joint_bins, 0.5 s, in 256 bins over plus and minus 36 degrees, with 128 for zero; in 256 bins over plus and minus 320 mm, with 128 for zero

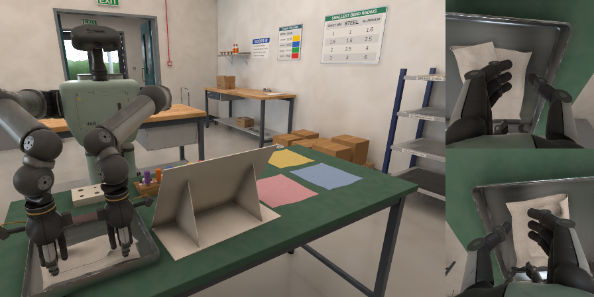R joints 101 9 -122 52 -73 28 -55, 675 -155 54, -3 0 -100, -99 -15 3, 28, tips 0 -23 145, 23 22 146, 0 22 147, -23 22 146. L joints 100 -9 -129 45 -67 36 -25, 658 12 45, -2 0 -100, 99 13 -2, 27, tips 0 23 145, 23 -22 147, 0 -22 146, -23 -22 147. Torso joints 682. Base. Camera 1372 21 537, -88 36 -30, 38 92 0

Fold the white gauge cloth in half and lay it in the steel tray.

138 145 140 160 124 116 141 88 128 125 128 128 130 128 128 130 128 128 131 128 139 136 139 147 122 120 134 88 128 131 128 128 126 128 128 125 128 128 125 128 128 128 128 128
